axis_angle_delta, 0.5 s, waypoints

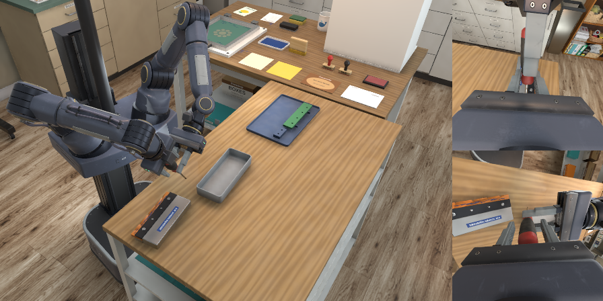R 507 -90 191, -16 48 -86, -27 82 50, 55. L 503 -73 164, 28 -82 -49, -95 -32 -1, 26. Camera 1221 -571 996, -53 53 -66, 71 71 1

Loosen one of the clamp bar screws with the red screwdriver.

right position: -0.1 0.1 -0.2; rotation: -0.02 -0.73 -0.68 0.1; gripper: 1.5
left position: 0.0 0.0 0.0; gripper: 0.1
